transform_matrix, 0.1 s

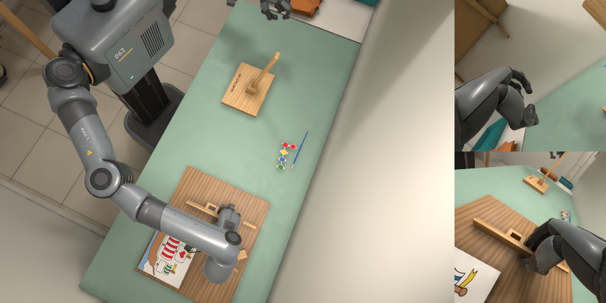R 632 -249 788, -13 -4 -99, -24 97 0, 27, tips 17 25 124, 25 68 125, 6 68 124, -13 41 67. L 378 430 930, 56 15 -82, -79 -21 -58, 11, tips 17 -27 107, 26 -66 109, 6 -44 75, -13 -40 67. Camera 636 -241 1654, -15 21 -97, 79 61 1
right matrix: -0.962 -0.238 -0.131 0.632 -0.236 0.971 -0.035 -0.249 0.136 -0.003 -0.991 0.788; gripper: 0.027; thumb: 0.017 0.025 0.124; index: 0.025 0.068 0.125; middle: 0.006 0.068 0.124; ring: -0.013 0.041 0.067
left matrix: 0.261 -0.787 0.559 0.378 -0.965 -0.213 0.151 0.430 0.000 -0.579 -0.815 0.930; gripper: 0.011; thumb: 0.017 -0.027 0.107; index: 0.026 -0.066 0.109; middle: 0.006 -0.044 0.075; ring: -0.013 -0.040 0.067

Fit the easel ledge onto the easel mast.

right matrix: -0.962 -0.239 -0.131 0.632 -0.236 0.971 -0.035 -0.249 0.136 -0.003 -0.991 0.788; gripper: 0.017; thumb: 0.017 0.031 0.124; index: 0.025 0.063 0.125; middle: 0.006 0.064 0.124; ring: -0.013 0.040 0.067
left thumb: 0.018 -0.027 0.108
